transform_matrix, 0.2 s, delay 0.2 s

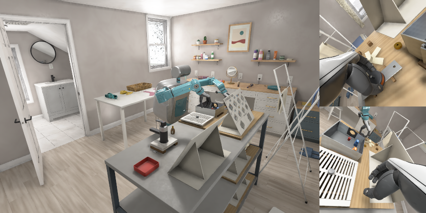R 551 -210 193, 0 0 -100, 40 92 0, 27, tips 15 26 125, 21 68 126, 5 68 126. L 530 325 53, 0 0 -100, -100 -2 0, 39, tips 15 -19 124, 21 -72 125, 4 -73 125. Base. Camera 1250 -1461 665, -66 68 -32, 73 69 -4
right matrix: -0.915 0.402 -0.003 0.551 0.402 0.915 0.001 -0.210 0.003 0.000 -1.000 0.193; gripper: 0.027; thumb: 0.015 0.026 0.125; index: 0.021 0.068 0.126; middle: 0.005 0.068 0.126
left matrix: 0.025 -1.000 -0.003 0.530 -1.000 -0.025 -0.005 0.325 0.005 0.003 -1.000 0.053; gripper: 0.039; thumb: 0.015 -0.019 0.124; index: 0.021 -0.072 0.125; middle: 0.004 -0.073 0.125
base: 0.000 0.000 0.000

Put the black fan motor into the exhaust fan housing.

right matrix: -0.915 0.402 -0.002 0.550 0.402 0.915 0.001 -0.210 0.003 0.000 -1.000 0.193; index: 0.021 0.067 0.126; middle: 0.005 0.069 0.126
left matrix: 0.025 -1.000 -0.001 0.530 -1.000 -0.025 -0.005 0.324 0.005 0.001 -1.000 0.086; gripper: 0.024; thumb: 0.017 -0.044 0.118; index: 0.021 -0.055 0.121; middle: 0.005 -0.064 0.122
